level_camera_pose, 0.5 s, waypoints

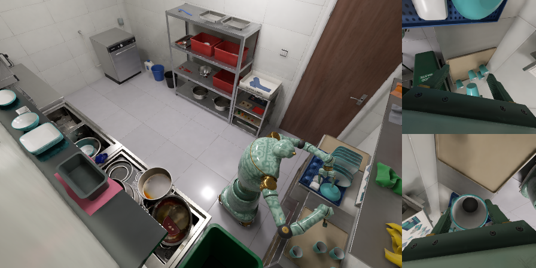R 917 1469 490, 49 83 26, -87 49 7, 72. L 1046 1502 729, -6 72 -69, 62 -51 -59, 88. Base. Camera 2499, 1 76 65, 100 -1 0
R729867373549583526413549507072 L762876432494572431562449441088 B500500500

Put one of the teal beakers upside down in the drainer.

R742861391567557548429568518062 L761866427475533409565436459088
